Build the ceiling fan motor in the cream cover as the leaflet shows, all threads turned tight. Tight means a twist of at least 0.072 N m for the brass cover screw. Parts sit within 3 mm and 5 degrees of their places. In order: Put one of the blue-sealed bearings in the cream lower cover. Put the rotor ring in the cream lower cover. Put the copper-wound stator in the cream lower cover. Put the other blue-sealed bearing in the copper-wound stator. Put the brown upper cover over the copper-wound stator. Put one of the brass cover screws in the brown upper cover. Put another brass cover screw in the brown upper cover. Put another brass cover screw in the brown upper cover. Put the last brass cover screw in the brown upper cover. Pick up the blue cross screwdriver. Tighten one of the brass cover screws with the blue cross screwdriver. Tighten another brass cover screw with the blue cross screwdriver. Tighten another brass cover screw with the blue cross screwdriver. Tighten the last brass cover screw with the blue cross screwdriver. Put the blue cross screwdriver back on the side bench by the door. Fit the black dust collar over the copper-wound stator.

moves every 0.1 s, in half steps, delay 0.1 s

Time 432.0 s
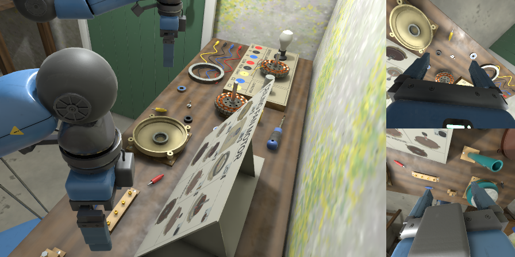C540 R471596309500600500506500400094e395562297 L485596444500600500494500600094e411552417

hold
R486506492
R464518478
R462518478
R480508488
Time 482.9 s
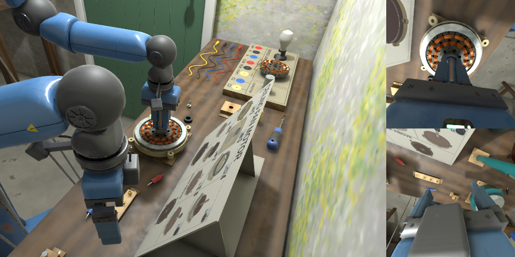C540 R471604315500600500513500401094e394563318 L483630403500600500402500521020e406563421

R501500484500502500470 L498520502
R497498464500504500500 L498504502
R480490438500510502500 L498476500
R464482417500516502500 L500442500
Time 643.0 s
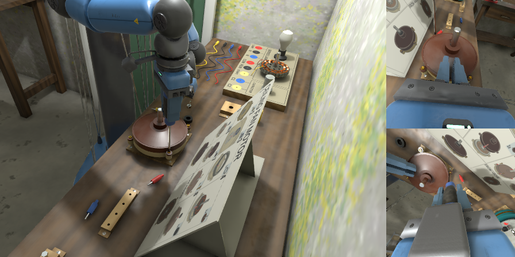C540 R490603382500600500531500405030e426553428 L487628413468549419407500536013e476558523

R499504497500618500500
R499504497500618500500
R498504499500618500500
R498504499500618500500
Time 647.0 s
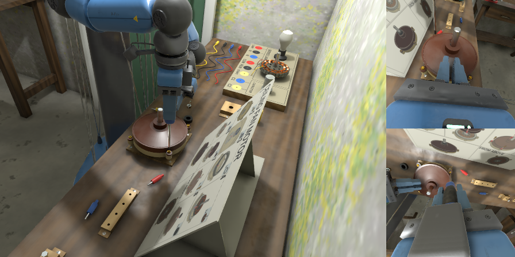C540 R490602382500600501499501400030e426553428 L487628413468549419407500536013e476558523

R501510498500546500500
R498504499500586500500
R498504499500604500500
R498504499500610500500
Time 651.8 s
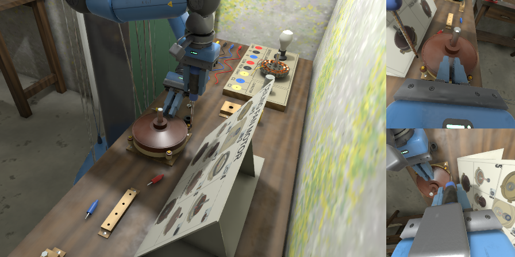C540 R504599406500600500596500471030e432552436 L487628413468549419407500536013e476558523

R493500521500398500500
R493500514500422500500
R495498509500450500500
R499500504500476500500
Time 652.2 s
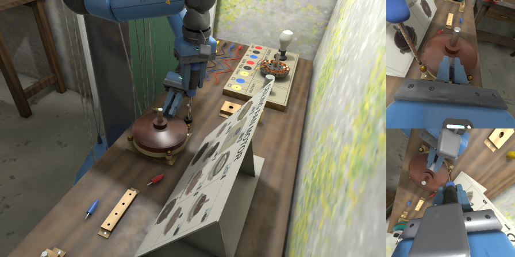C540 R503599410500600500591500542030e429553438 L487628413468549419407500536013e476558523

R500500500500492500500
hold
hold
R500504500
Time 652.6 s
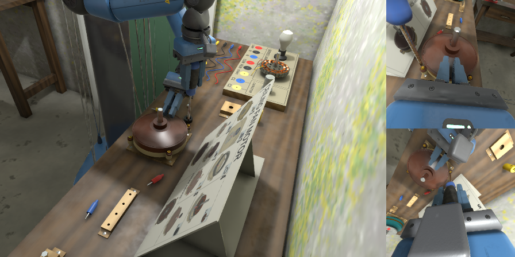C540 R503599411500600500585500553030e429554439 L487628413468549419407500536013e476558523

R500510500
R500514500
R500516500
R500512500
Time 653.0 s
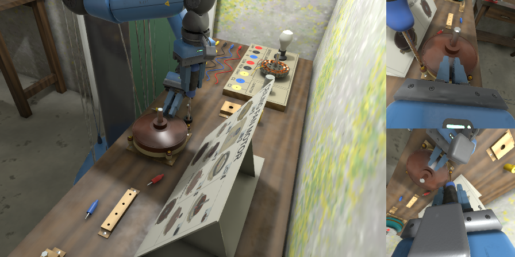C540 R503601411500600500585500552030e429554439 L487628413468549419407500536013e476558523

R500506500502508501500
R501506498502548501500
R500506500502584501500
R500506500500564500500
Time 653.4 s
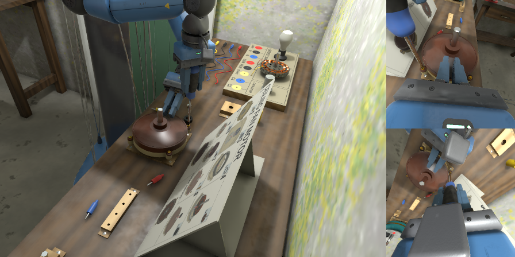C540 R503602411500600500592500539030e429554439 L487628413468549419407500536013e476558523

hold
hold
R500504500502500501500
hold
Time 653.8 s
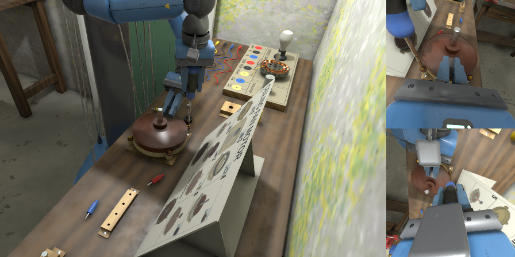C540 R503602411500600500599500512030e429554439 L487628413468549419407500536013e476559523

R500504500502508501500
R501504498502548501500
R501504498502590501500
R501504498500610500500
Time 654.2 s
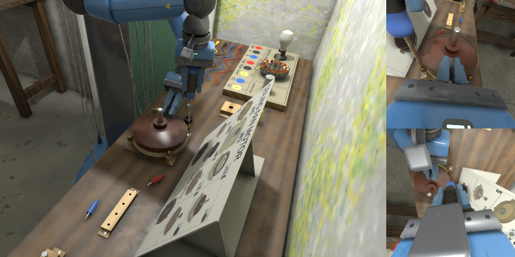C540 R503602411500600500599500487030e429554439 L487628413468549419407500536013e476558523

R501504498500614500500
R501506498500614500500
R501506498500614500500
R501504498500614500500
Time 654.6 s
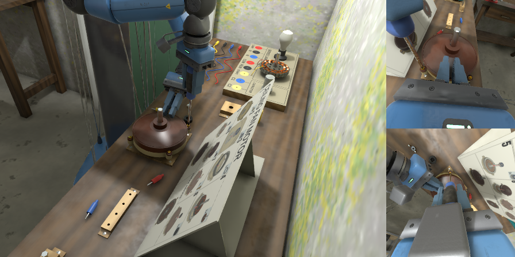C540 R503602411500600500555500416030e429554439 L487628413468549419407500536013e476558523

R501504496501614498500
R501506496501614498500
R501506496501616498500
R501504498501616498500
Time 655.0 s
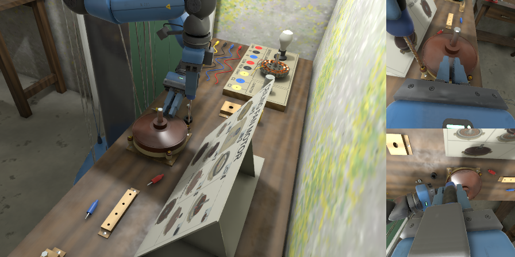C540 R503602411499600500472500404030e429553438 L487628413468549419407500536013e476559523

R499504497501614498500
R499504497500614500500
R501506498500616500500
R499504497500614500500
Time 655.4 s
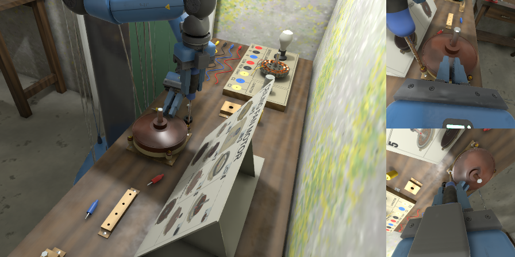C540 R503602411499600501409500459030e429554438 L487628413468549419407500536013e476559523

R499504497500614500500
R499504497500616500500
R498504499498614499500
R498504499498614499500
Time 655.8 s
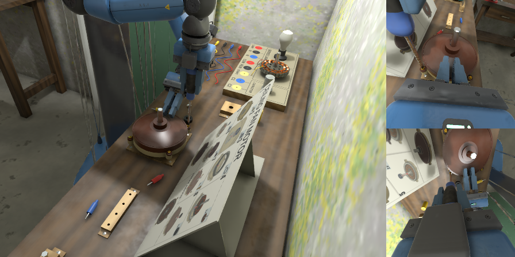C540 R503602411500600501410499543030e429554438 L487628413468549419407500536013e476559523

R500504500500614500500
R500504500500614500500
R500504500500608500500
R501496498500568500500
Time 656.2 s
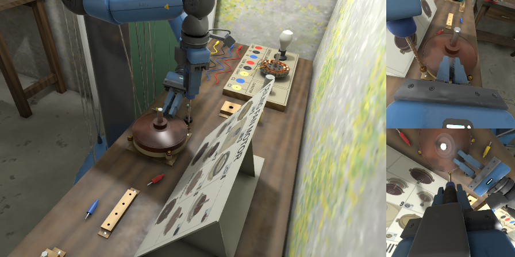C540 R502602411500600501473500596030e429554439 L487628413468549419407500536013e476559523

R501490498500516500500
R501490498500454500500
R501494498500406500500
R501498496500388500500
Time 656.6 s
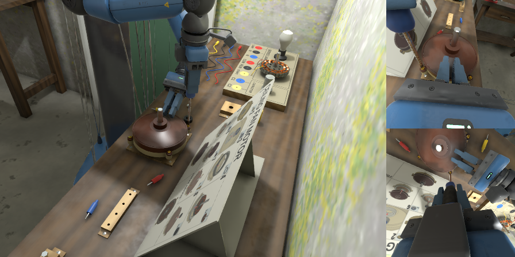C540 R502601411500600501467500594030e429554439 L487628413468549419407500536013e476558523

R501500496500384500500
R501500498500384500500
R501500498500384500500
R501500498500384500500
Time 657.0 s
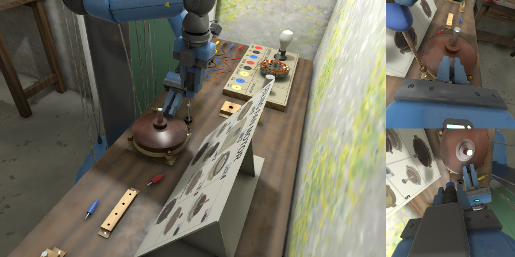C540 R503601411500600500406500535030e429554438 L487628413468549419407500536013e476558523

R501500498500384500500
R503500499500384500500
R503500499500384500500
R502500501500382500500
